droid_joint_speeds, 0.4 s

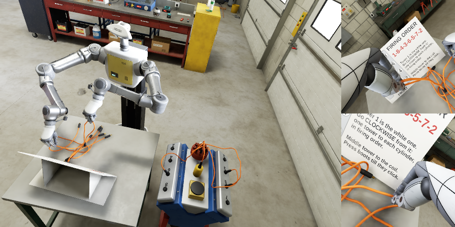R joints 70 44 -85 90 48 -46 68, 760 -111 71, -3 10 -99, 98 22 -1, 0, tips 17 43 134, 18 53 135, 7 48 67, -11 47 60. L joints 75 52 -57 121 57 -92 77, 649 119 312, 0 0 -100, -100 4 0, 0, tips 17 -44 134, 18 -55 136, 7 -48 68, -11 -47 61. Torso joints 774. Base. Camera 1325 742 1200, -73 -17 -66, -35 93 14

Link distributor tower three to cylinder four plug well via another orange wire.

[-0.09, -0.10, -0.03, -0.17, -0.08, 0.10, -0.01, 1.00, 0.000, 0.000, 0.000, 0.000, 0.000, 0.000, 0.000, 0.000, 0.000, 0.000, 0.000, 0.000, 0.00, 0.00, 0.00, 0.00, 0.00, 0.00, 0.00, 1.00, 0.000, 0.000, 0.000, 0.000, 0.000, 0.000, 0.000, 0.000, 0.000, 0.000, 0.000, 0.000, 0.001, 0.000, 0.000, 0.000]
